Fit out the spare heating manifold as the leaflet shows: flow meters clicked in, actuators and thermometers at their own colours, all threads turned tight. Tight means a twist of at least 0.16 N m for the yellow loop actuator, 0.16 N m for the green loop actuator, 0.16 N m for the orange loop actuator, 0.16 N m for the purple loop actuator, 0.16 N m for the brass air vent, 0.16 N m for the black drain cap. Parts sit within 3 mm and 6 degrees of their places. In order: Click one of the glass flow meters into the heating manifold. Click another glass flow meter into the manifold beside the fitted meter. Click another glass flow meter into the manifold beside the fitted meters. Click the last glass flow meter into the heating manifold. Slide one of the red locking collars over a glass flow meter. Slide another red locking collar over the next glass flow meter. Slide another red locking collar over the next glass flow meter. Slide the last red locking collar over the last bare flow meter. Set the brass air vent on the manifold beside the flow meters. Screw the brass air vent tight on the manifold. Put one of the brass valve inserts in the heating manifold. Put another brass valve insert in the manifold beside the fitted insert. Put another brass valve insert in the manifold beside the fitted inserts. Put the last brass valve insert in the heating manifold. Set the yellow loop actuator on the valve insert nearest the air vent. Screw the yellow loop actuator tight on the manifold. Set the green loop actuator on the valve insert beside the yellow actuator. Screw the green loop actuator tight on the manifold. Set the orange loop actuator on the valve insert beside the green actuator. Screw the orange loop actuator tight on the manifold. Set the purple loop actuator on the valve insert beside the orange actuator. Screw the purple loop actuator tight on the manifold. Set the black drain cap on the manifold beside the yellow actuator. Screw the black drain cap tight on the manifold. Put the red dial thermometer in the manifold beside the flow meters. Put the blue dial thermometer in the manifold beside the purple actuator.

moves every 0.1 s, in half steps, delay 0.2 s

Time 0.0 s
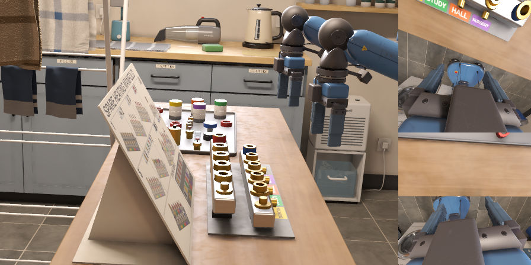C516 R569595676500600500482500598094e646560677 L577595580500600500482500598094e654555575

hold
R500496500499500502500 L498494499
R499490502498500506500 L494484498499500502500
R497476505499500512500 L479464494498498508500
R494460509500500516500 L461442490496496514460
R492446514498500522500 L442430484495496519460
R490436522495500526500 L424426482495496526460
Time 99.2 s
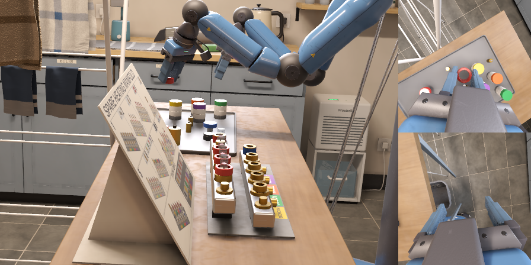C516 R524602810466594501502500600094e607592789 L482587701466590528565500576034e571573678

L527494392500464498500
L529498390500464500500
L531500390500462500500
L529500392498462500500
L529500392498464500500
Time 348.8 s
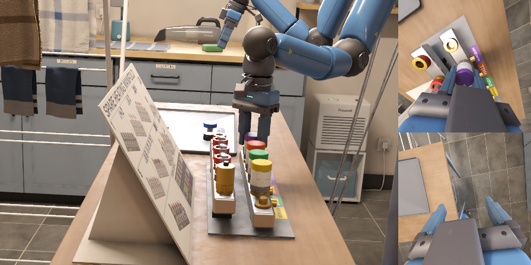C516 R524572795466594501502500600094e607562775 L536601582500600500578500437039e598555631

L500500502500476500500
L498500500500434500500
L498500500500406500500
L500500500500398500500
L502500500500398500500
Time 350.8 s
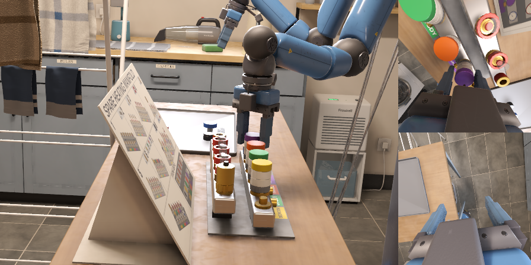C516 R524572795466594501502500600094e607562775 L537601582500600500415500552049e598555631

L500500500498396500500
L500500500498396500500
L502500500500398500500
L502498500500398502500
L500498500500398502500
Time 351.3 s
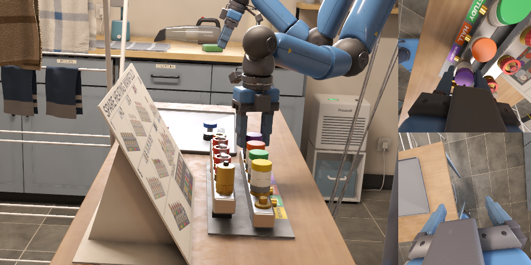C516 R524572795466594501502500600094e607562775 L536601582500600500409500459049e598555631

L500500500500398500500
L500500500500396500500
L500500500500396500500
L500500500500398500500
L500498500500398500500
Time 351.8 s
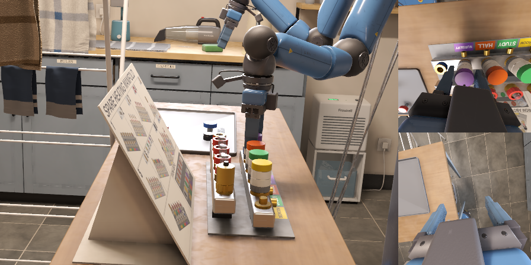C516 R524572795466594501502500600094e607562775 L537601582500600500484500401049e598555631

L500498500500420500500
L500498500498462500500
hold
L502500500500500500500
L502500500500500500460
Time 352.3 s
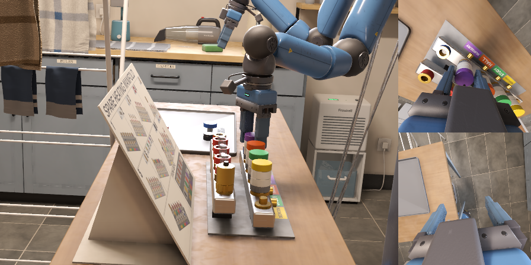C516 R524572795466594501502500600094e607562775 L536601582500600500548500412049e598555631

L500500500500500500460
L500500500500502500460
hold
L500500500500500500490
L500500500500500500490
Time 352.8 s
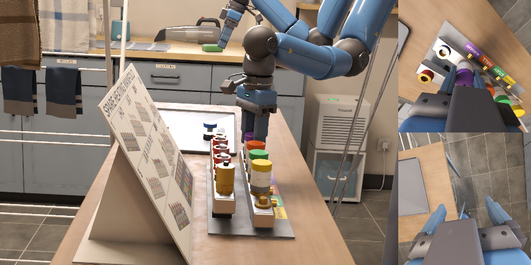C516 R524572795466594501502500600094e607562775 L537601582500600500547500412039e598555631

L500500500500524500490
L500500500500568500500
L500500500500600500500
L500500500500608500500
L500498500500608500500
L500498502500610498500
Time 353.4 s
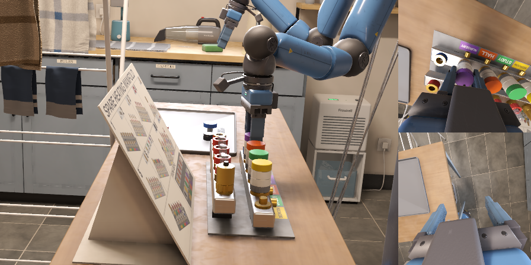C516 R524572795466594501502500600094e607562775 L537601582500600500505500400039e598555631

L500498502500610498500
L500498502500610498500
L502498502500610498500
L502498502500608498500
L502498502500608498500
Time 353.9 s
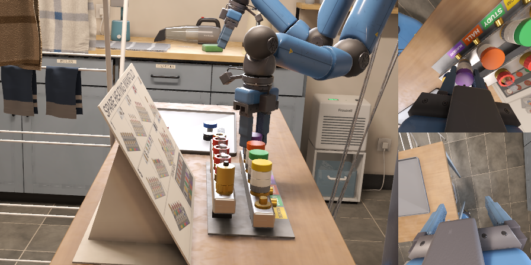C516 R524572795466594501502500600094e607562775 L536601581499600500416499446039e598555631

L502498502500610498500
L502498502500610498500
L502498502500610498500
L502498502500610498500
L502498502500610498500
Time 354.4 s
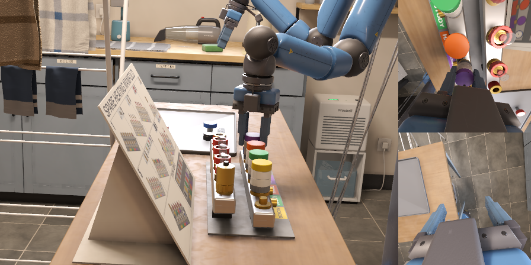C516 R524572795466594501502500600094e607562775 L536601581499600500411499545039e598555631

L502498502500608498500
L502498502498608498500
L502498502498610498500
L502498500498610500500
L502498500498610500500
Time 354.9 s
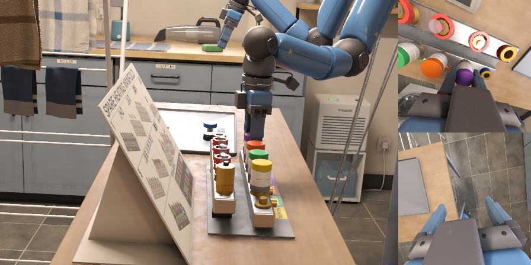C516 R524572795466594501502500600094e607562775 L536601582499600501493499600039e598555631

L502498500498610500500
L502498500500608500500
L502498500500608500500
L502496500500586500500
L500496502500546500500
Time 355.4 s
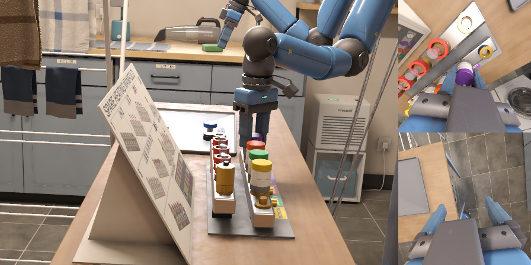C516 R524572795466594501502500600094e607562775 L536601582500600501583500556039e598555631

hold
L502498502500508500500
hold
hold
L502498500500502500513
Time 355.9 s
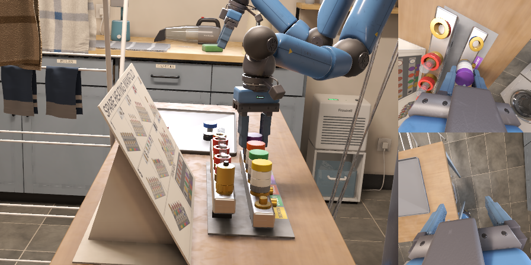C516 R524572795466594501502500600094e607562775 L536601582500600500598500522039e598555631

hold
hold
hold
L500498500
hold
hold
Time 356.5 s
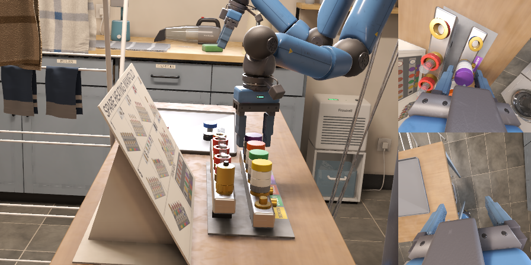C516 R524572795466594501502500600094e607562775 L537601582500600500598500521052e598555631

hold
L500490500
L500478504
L497458512498500502500
L492446524498498504494
L487452543498492506500
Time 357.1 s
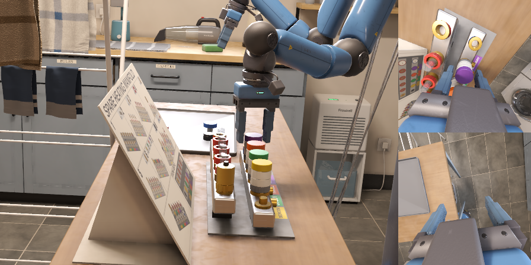C516 R524572795466594501502500600094e607562775 L536598582500600500598501521052e598555631

L480468563496490506500
L477486581498488506500
L474496594500486504500
L471502598502486502500
L471504598504486502500
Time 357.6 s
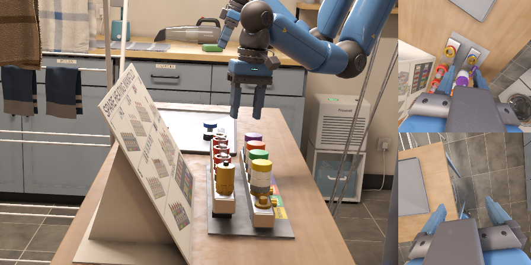C516 R524572795466594501502500600094e607562775 L531589598494600496595506529046e599557638

L473512596504486502500
L473520596504486500500
L474530594504486498500
L476536595504486496500
L476540593504488496500
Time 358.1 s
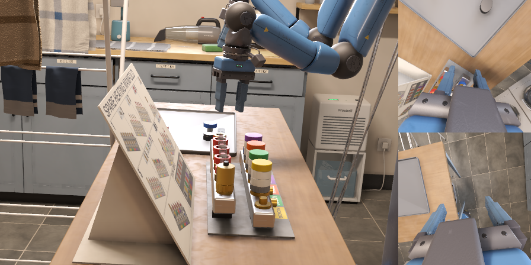C516 R524572795466594501502500600094e607562775 L524592626494600498591506542046e600559648

L476540591504488494500
L476540589502486494500
L478540585502488496500
L481536571502490498500
L486530553500492500500
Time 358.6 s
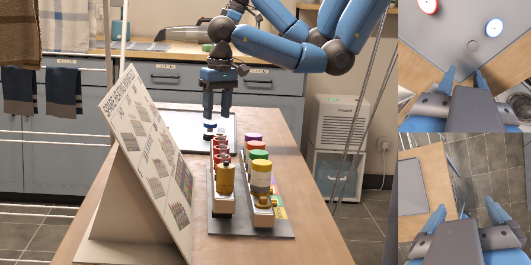C516 R524572795466594501502500600094e607562775 L517603651500600499585501553046e596558655

L492520532
L495510514
hold
L500500500
hold
